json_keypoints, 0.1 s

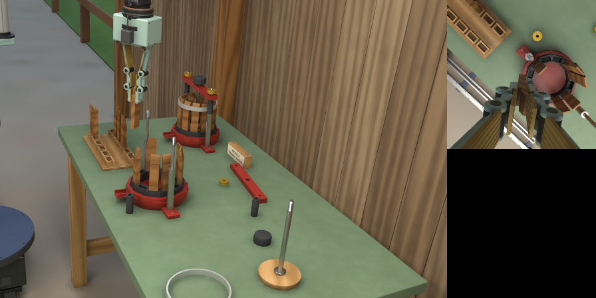R 796 195 316, -1 1 -100, 97 26 -1, 13. Base. Camera 1955 -820 832, -57 72 -40, 76 65 9
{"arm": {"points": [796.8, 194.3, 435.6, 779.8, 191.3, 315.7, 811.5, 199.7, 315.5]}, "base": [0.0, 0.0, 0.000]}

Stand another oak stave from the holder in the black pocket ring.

{"arm": {"points": [823.7, 199.8, 403.2, 814.4, 198.6, 283.2, 834.2, 201.2, 283.3]}, "base": [0.0, -0.1, 0.000]}
